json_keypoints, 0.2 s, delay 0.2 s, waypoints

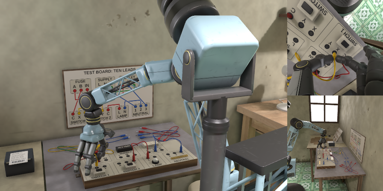R 602 227 899, -5 0 -100, -48 88 2, 4, tips 0 -16 159, 30 95 176, 0 11 161, -30 96 176. Camera -469 645 1519, 82 -51 -27, -53 -85 0
{"arm": {"points": [607.2, 226.7, 1018.9, 607.4, 216.2, 898.8, 595.9, 237.1, 899.3], "thumb": [0.0, -16.4, 158.7], "index": [30.3, 94.9, 176.2], "middle": [0.0, 10.9, 161.2], "ring": [-30.3, 95.8, 176.2]}}

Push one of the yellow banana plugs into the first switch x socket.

{"arm": {"points": [606.5, 226.9, 1007.4, 605.7, 218.2, 887.3, 596.1, 235.7, 887.7], "thumb": [0.0, -0.5, 148.5], "index": [30.3, 96.2, 175.4], "middle": [0.0, -14.2, 144.0], "ring": [-30.3, 95.7, 176.2]}}
